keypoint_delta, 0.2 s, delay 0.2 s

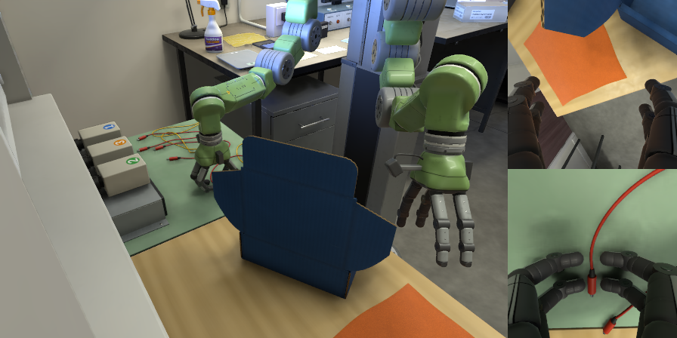R -124 619 843, 0 100 0, 85 0 53, 17, tips 18 -17 131, 18 16 130, -18 17 131, -18 -17 131. L 291 448 451, -4 94 -34, -3 34 94, 126, tips 18 74 147, 18 -74 147, -18 -74 147, -18 74 147. Base. Camera 619, -1 55 83, 100 2 0

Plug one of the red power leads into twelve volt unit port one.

R501506500503501503495501498t500500500i500500500m500500500r500500500 L500500500500500500500500500 B500500500
